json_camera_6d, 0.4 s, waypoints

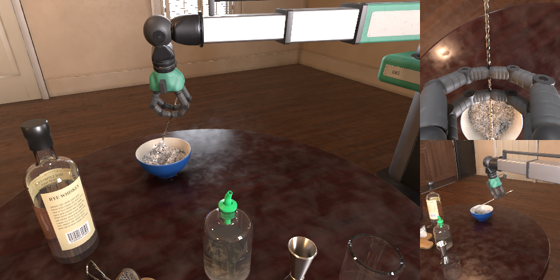R -112 -79 837, 5 75 66, 99 4 -11, 0, tips 18 -8 130, 18 7 130, -18 7 130, -18 -7 130. Camera 444, -2 -88 -47
{"arm": {"position": [-0.112, -0.079, 0.837], "rotation": [0.109, -0.663, 0.740, 0.993, 0.036, -0.114], "gripper": 0.000, "thumb": [0.018, -0.008, 0.130], "index": [0.018, 0.007, 0.130], "middle": [-0.018, 0.007, 0.130], "ring": [-0.018, -0.007, 0.130]}}

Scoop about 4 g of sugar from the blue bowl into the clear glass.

{"arm": {"position": [-0.110, -0.079, 0.850], "rotation": [0.118, -0.521, 0.845, 0.993, 0.041, -0.113], "gripper": 0.000, "thumb": [0.018, -0.001, 0.126], "index": [0.018, -0.006, 0.121], "middle": [-0.018, -0.006, 0.121], "ring": [-0.018, 0.007, 0.121]}}
